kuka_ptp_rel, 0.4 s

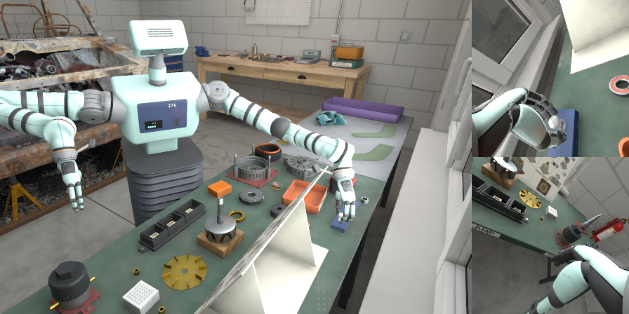R joints -26 98 35 144 85 -73 82, 374 -320 114, -12 0 -99, 99 0 -12, 81, tips 13 -10 103, 18 89 104, 3 90 105. L joints 62 53 -21 51 87 -71 0, 702 421 42, 0 0 -100, -97 26 0, 28, tips 13 -19 104, 20 -59 105, 6 -59 105. Torso joints 143. Base. Camera 1235 -213 606, -81 39 -43, 43 90 1

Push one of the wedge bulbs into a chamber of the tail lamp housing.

L: PTP_REL {A1 -1.84, A2 0.68, A3 -0.02, A4 3.27, A5 -1.72, A6 2.02, A7 0.96}
L: GRIP(27.2)
L: SET_thumb({thumb_x 0.2, thumb_y -0.9, thumb_z -0.1})
